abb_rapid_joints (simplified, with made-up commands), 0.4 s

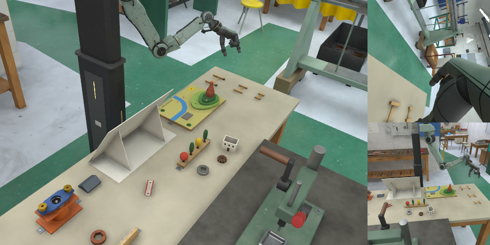R joints 33 23 101 -27 -78 -26, 553 -445 200, -28 -58 -77, 89 -45 1, 59, tips 19 3 149, 20 109 150, 8 53 89, -13 48 79. Torso joints 720. Base. Camera -1242 -1172 1121, 68 39 -62, 54 -84 8
MoveAbsJ [32.8,23.3,101.0,-27.1,-78.0,-25.7], v10, fine, tool0;
g_MoveTo 59.2;
Set_thumb [19.4,2.9,148.7];
Set_index [19.6,109.5,149.8];
Set_middle [8.3,52.9,89.4];
Set_ring [-13.3,48.3,79.3];
Set_torso [719.9];
Set_base [0.0,0.0,0.0];

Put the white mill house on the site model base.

MoveAbsJ [40.9,19.6,104.3,-27.2,-77.8,-25.5], v300, fine, tool0;
g_MoveTo 59.3;
Set_thumb [19.4,3.4,148.7];
Set_index [19.6,108.9,149.8];
Set_middle [8.3,52.9,89.6];
Set_ring [-13.3,48.2,79.4];
Set_base [0.1,0.0,0.0];
